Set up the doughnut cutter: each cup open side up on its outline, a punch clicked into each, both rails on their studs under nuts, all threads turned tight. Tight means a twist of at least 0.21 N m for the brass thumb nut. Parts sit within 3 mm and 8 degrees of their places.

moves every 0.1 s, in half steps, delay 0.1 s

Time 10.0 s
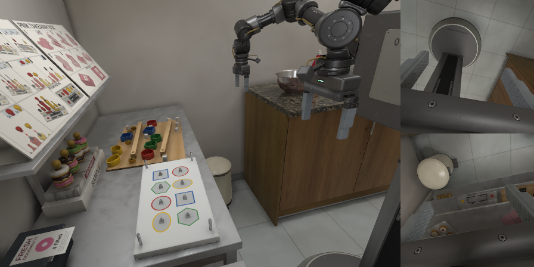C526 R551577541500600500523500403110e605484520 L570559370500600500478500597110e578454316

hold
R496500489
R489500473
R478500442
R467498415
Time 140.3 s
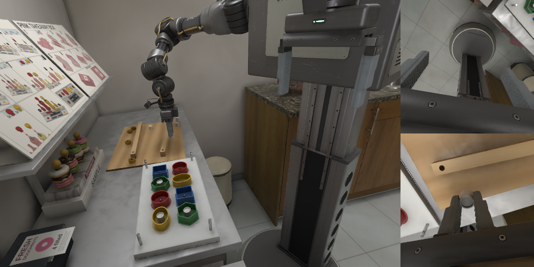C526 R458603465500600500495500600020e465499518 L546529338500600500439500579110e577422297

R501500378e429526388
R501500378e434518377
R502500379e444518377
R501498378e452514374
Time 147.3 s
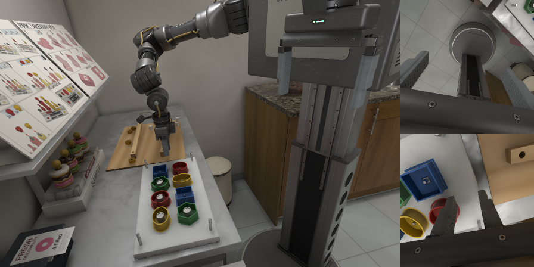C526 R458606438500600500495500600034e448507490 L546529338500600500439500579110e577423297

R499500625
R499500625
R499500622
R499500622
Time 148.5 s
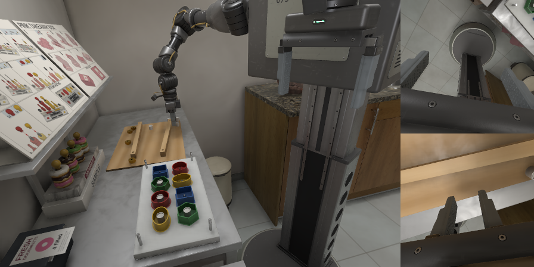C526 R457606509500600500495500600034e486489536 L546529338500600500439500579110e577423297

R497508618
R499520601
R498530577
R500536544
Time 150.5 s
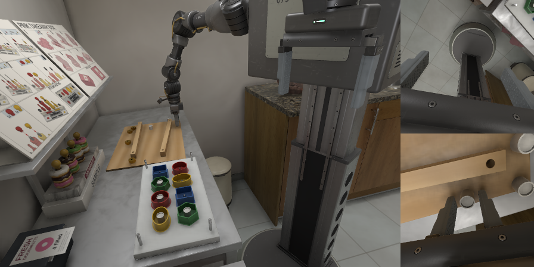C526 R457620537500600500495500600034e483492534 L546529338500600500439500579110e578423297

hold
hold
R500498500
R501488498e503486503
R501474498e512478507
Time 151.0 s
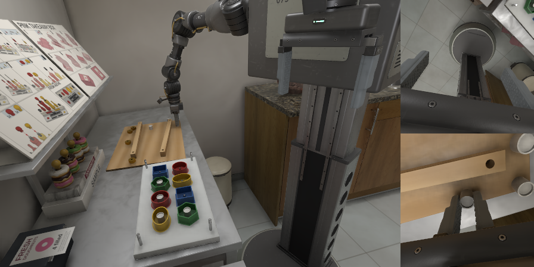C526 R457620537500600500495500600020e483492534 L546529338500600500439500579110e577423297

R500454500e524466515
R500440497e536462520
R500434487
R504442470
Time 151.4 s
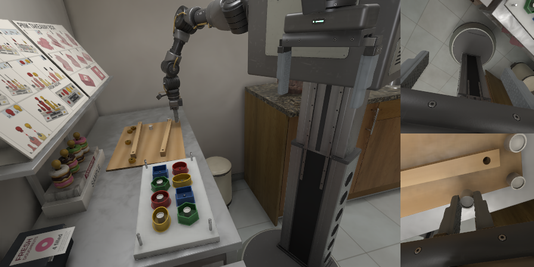C526 R457612537500600500495500600020e487487537 L545529338500600500439500579110e576422297

R502456439
R504474412
R502488389
R504496380
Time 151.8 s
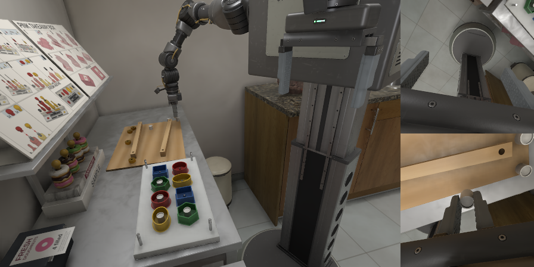C526 R458603527500600500495500600020e491482539 L546529338500600500439500579110e577422297

R503500375
R506500375
R505500373
R505500376
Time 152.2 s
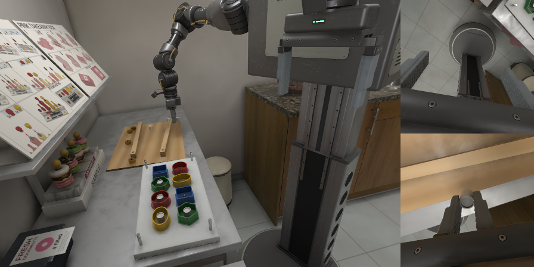C526 R458603503500600500495500600020e484486535 L546529338500600500439500579110e577422297

R505500376
R506500375
R508500376
R507500373
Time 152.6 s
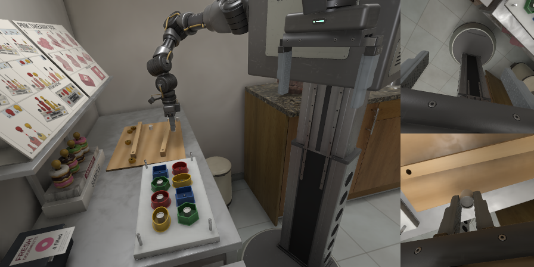C526 R459603480500600500495500600020e472495526 L546529338500600500439500579110e577422297

R510500373e424548407
R513500375
R515500377
R520500376e437538376
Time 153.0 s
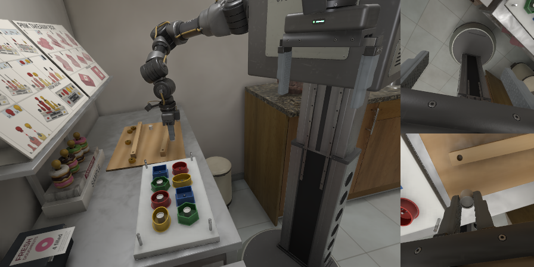C526 R461603456500600500495500600020e458504510 L546529338500600500439500579110e577423297

R528502377e443534371
R534502382e451526365
R537512397e465524377
R532520415e476518389
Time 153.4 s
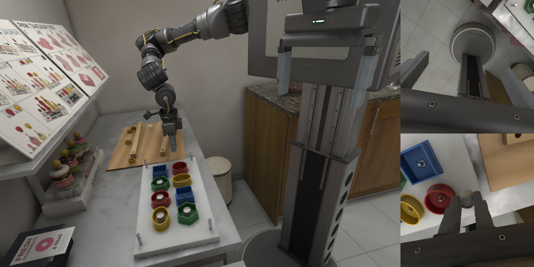C526 R466603433500600500495500600020e447511485 L546529338500600500439500579110e577422297

R522528446e486512423
R512528471e495510456
R503520490e499506486
R501508498
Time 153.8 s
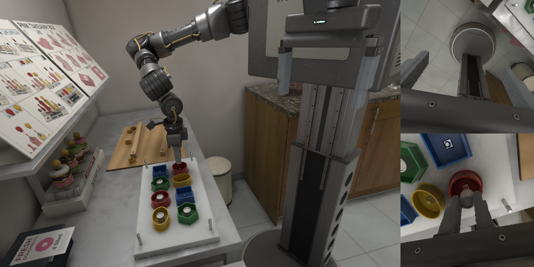C526 R471608420500600500495500600020e444514469 L546529338500600500439500579110e577423297

hold
hold
hold
hold
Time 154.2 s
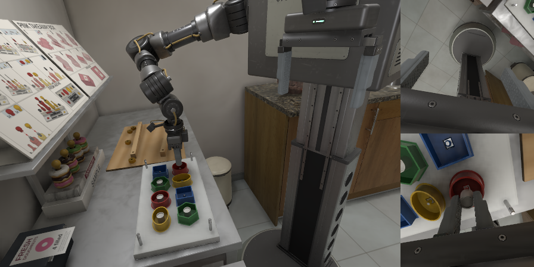C526 R471609420500600500495500600020e444514468 L546529338500600500439500579110e577422297

R500512500
R500524500
R502532501
R500528500
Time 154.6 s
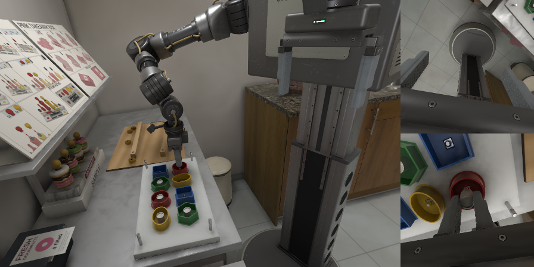C526 R471611420500600500495500600020e444515468 L546529338500600500439500579110e577422297

R500526500
R500524500
R500522500
R500520500
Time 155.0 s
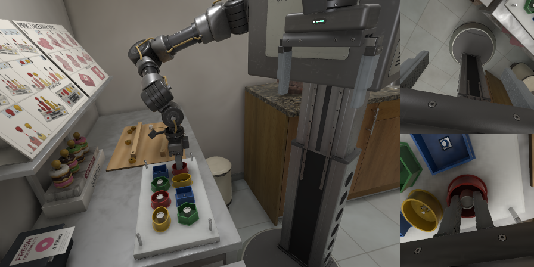C526 R471616420500600500495500600020e445519468 L546529338500600500439500579110e577422297

R500522500500502500500
hold
hold
hold
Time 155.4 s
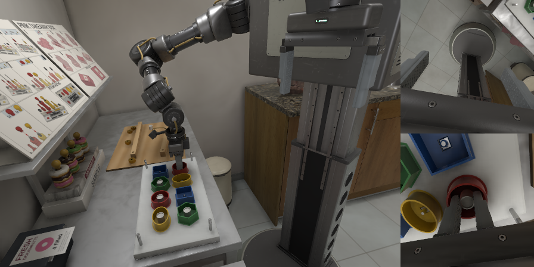C526 R471616420499600500495500600020e446519468 L546529338500600500439500579110e577422297

hold
R500508500
R500500500
R500498500
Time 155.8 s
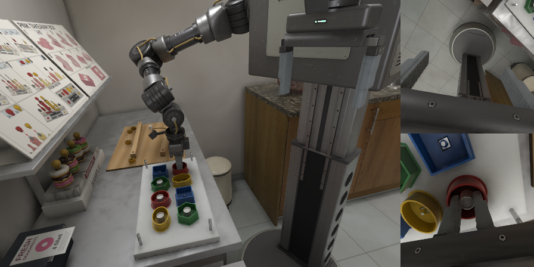C526 R471616420499600500495500600020e446519468 L546529338500600500439500579110e577423297

hold
hold
hold
hold
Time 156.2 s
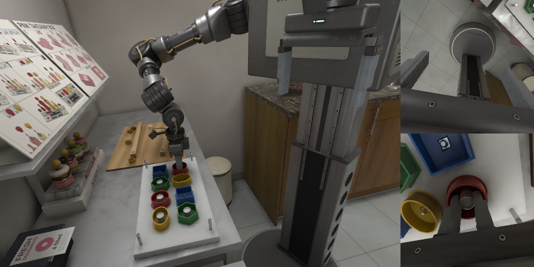C526 R471616420500600500495500600020e446519468 L546529338500600500439500579110e577422297

R500498500500500500510
R500498500500500500504
hold
hold
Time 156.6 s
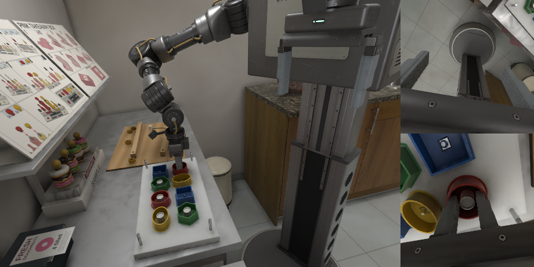C526 R471616420500600500495500600027e446519469 L546529338500600500439500579110e577422297

R500494500
R500484500
R500470500
R500454500
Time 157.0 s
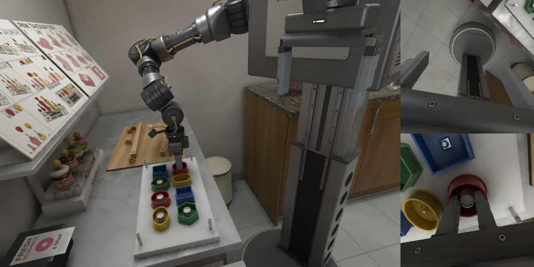C526 R471614420500600500496500600024e445518469 L546529338500600500439500579110e577422297

R494452513
R483464538
R469482571501500498510
R457494595
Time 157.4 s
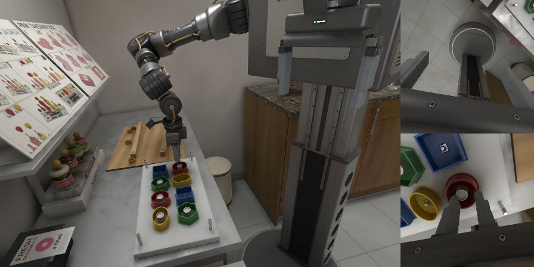C526 R469606424500600500495500600024e445513472 L546529338500600500439500579110e577422297

R450498609
R449500614e540462620
R448500615
R449500611
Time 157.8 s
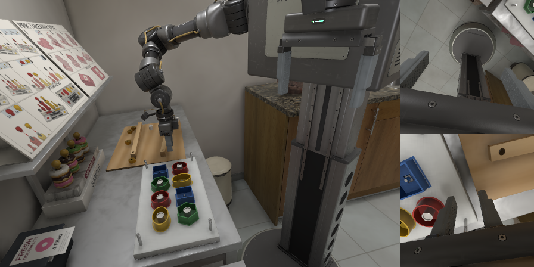C526 R459606445501600500495500600034e450507494 L546529338500600500439500579110e577423297

R449500611
R447500612
R449500614
R447500612
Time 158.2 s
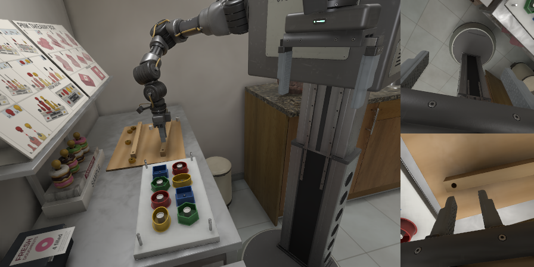C526 R449606466501600500495500600034e460501512 L546529338500600500439500579110e577423297

R447500612
R447498612
R449498614
R449498614
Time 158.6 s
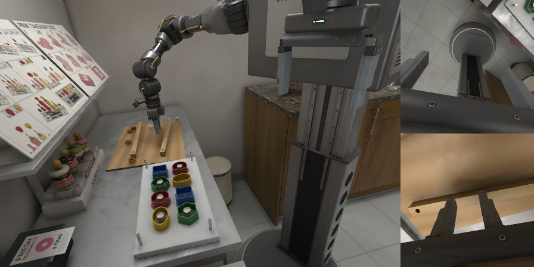C526 R439606488501600500495500600034e468497523 L546529338500600500439500579110e577423297

R449500614
R449500611
R447500612
R449502611
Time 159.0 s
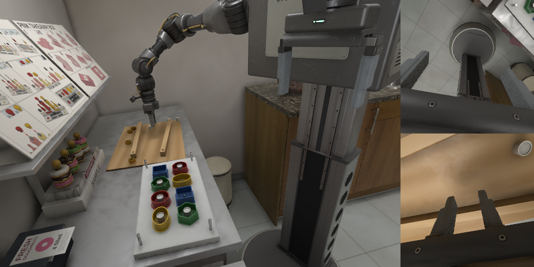C526 R429606510501600500495500600034e472495526 L546529338500600500439500579110e577423297

R451510605502498501500
R458524590
R470532564
R483534536
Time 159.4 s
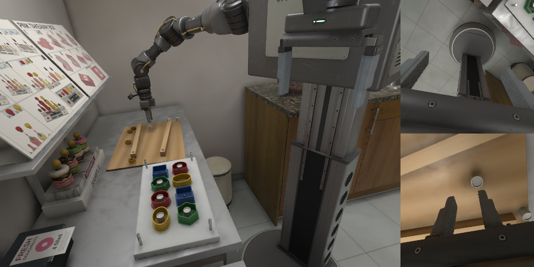C526 R420609529501600500494500600034e469499523 L546529338500600500439500579110e577423297

R493528515
hold
hold
hold
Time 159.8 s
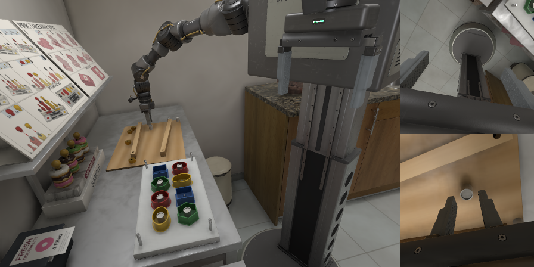C526 R419613532500600500494500600034e466503519 L546529338500600500439500579110e577423297

hold
R500514500
R500528497
R501536498
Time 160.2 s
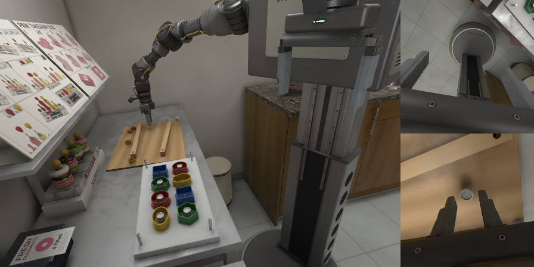C526 R419615532500600500494500600034e466504519 L546529338500600500439500579110e577422297

R500530497
R500518500
hold
hold
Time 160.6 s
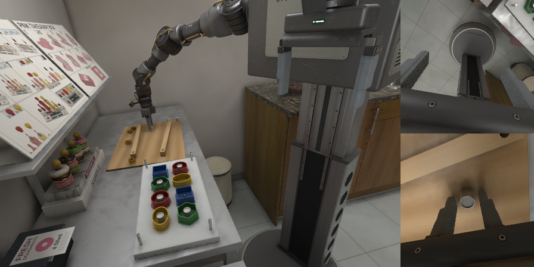C526 R419620532500600500495500600034e465508516 L546529338500600500439500579110e577423297

R501500498499500502466
hold
R500500500
hold
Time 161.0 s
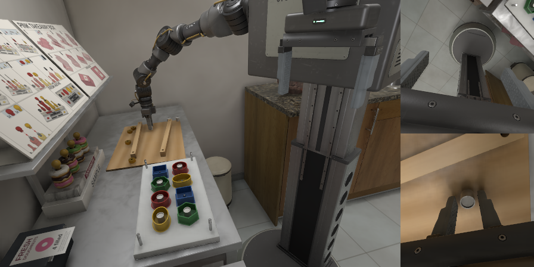C526 R419620532500600500495500600024e465508517 L546529338500600500439500579110e577423297

hold
hold
R500496500
R500486500
R500472500
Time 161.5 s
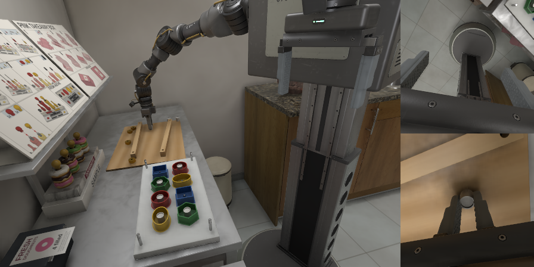C526 R419620532500600500495500600020e465508517 L546529338500600500439500579110e577423297

R500454500
R501440498
R506434487
R512440473
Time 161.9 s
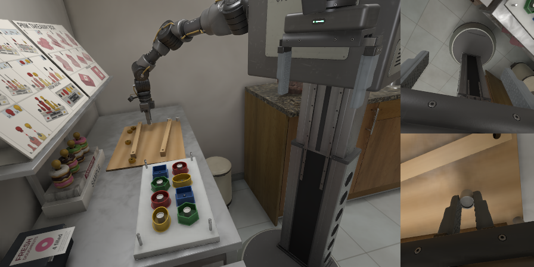C526 R419611532499600500495500600020e467502520 L546529338500600500439500579110e577423297

R522458446
R532474422501498498500
R538488399
R543494393498498499500
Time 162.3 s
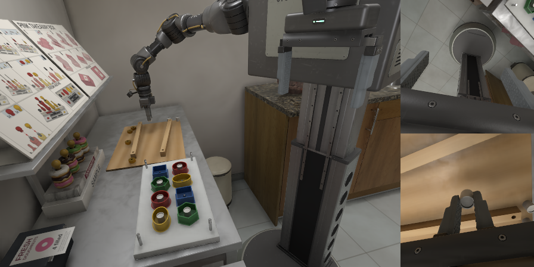C526 R423603520500600501494499600020e472496526 L546529338500600500439500579110e577423297

R543498387498498499500
R544500388498496499500
R544500385
R546502387
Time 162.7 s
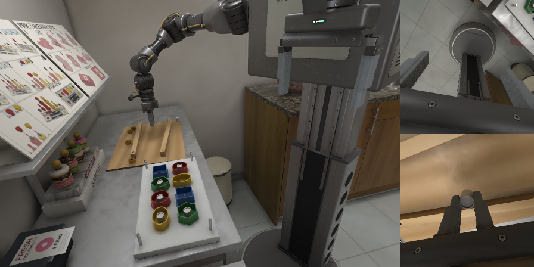C526 R432603499500600500492500600020e472495526 L546529338500600500439500579110e577423297

R543500387500498500500
R546500387500496500500
R544500388e459518455
R544500388498496499500e456520447
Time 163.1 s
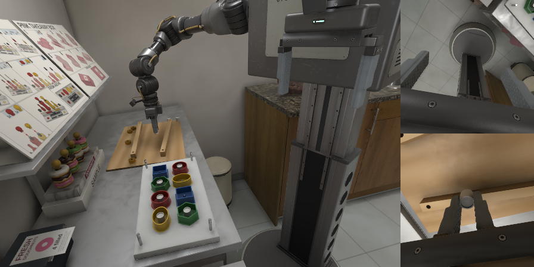C526 R440603478500600500490500600020e467498521 L546529338500600500439500579110e577422297

R543500387
R544500388
R546500387500498500500
R546500387500496500500
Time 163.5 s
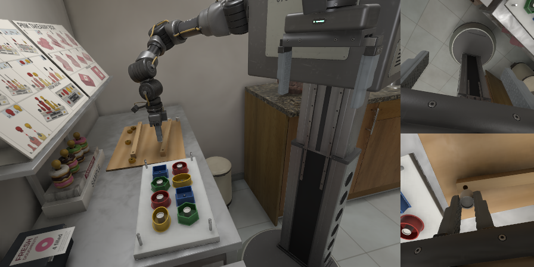C526 R448603456500600500489500599020e459502510 L546529338500600500439500579110e577423297

R544500385
R544500385
R544500385500498500500
R546500387500496500500e461514376
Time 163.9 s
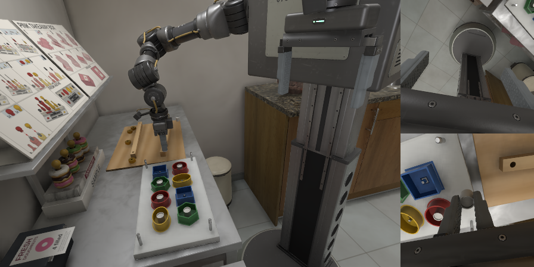C526 R457603435500600500487500599020e450509492 L546529338500600500439500579110e577423297

R546500387e465502364
R544498388500496500500e471484358
R544498388e483490358
R544498385e492482355
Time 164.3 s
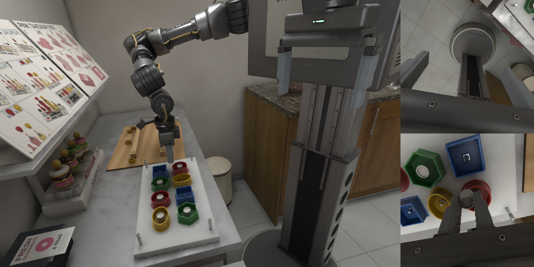C526 R465603413500600500485500599020e443510467 L546529338500600500439500579110e577422297

R543502390500498500500e504490362
R543504390498496499500
R540512403
R534520419500498500500
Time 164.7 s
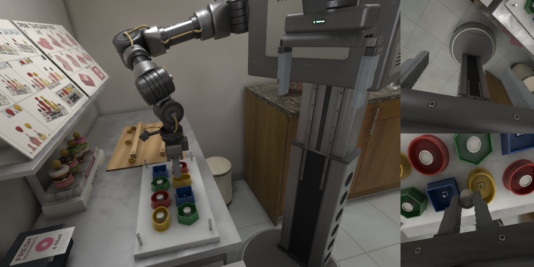C526 R474603392500600500483500599020e443508440 L546529338500600500439500579110e577422297

R520526449
R510528472
R504520493
hold
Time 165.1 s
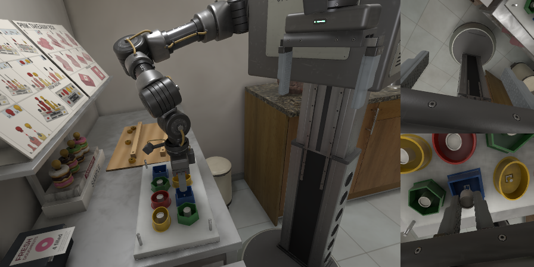C526 R477608382500600500482499598020e447513428 L546529338500600500439500579110e577422297

hold
hold
hold
R500512500
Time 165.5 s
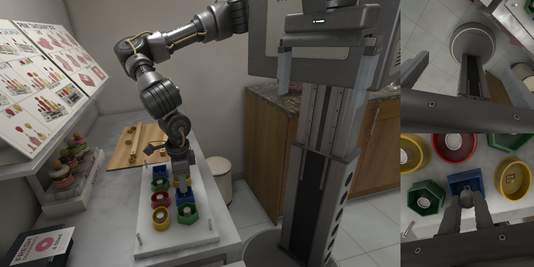C526 R478609383500600500482500598020e447514428 L546529338500600500439500579110e577422297

R499524502
R499530502
R499526502
R500524500
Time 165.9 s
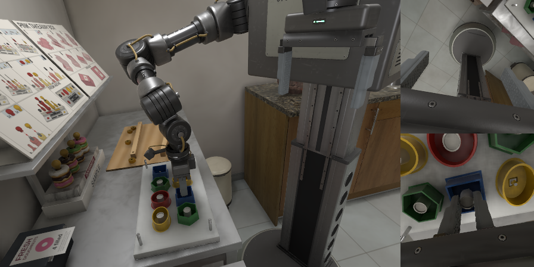C526 R477613383500600500482500598020e448516428 L546529338500600500439500579110e577422297

R502524501
R500522500
R500520500
hold
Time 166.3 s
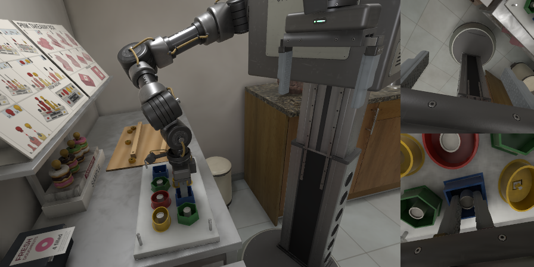C526 R478616383500600500482500598020e449519428 L546529338500600500439500579110e577422297

hold
hold
R499508502
R499500502
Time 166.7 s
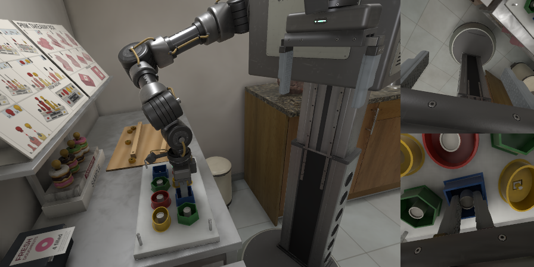C526 R478616383499600500482500598020e449519428 L546529338500600500439500579110e577423297

R499498502
hold
hold
R499496502500500500510
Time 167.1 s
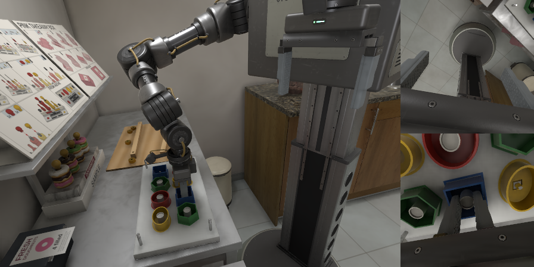C526 R478616383500600500482500598020e449519428 L546529338500600500439500579110e577423297

R499496502500500500504
hold
R500498500
R501498498
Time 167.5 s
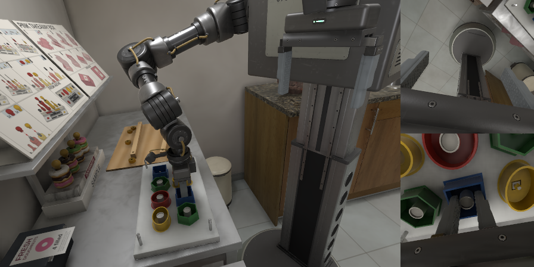C526 R477616383500600500482500598024e449519428 L546529338500600500439500579110e577422297

R501490498
R500478500
R500462500
R499452504
